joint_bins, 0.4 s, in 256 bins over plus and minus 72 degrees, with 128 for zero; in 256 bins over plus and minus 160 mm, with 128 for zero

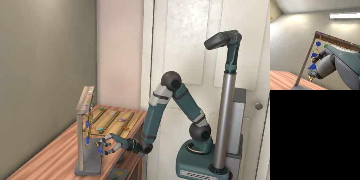R joints -38 27 139 -90 18, 471 354 109, 60 71 -36, 47 5 88, 15, tips 15 25 124, 16 68 126, 6 44 69. Torso joints 468. Base. Camera -97 1491 798, 32 -90 -30, -94 -34 3

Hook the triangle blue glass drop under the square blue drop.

128 130 126 128 128 1 128 128 128 128 128 128 128 128 128 128 128 128 128
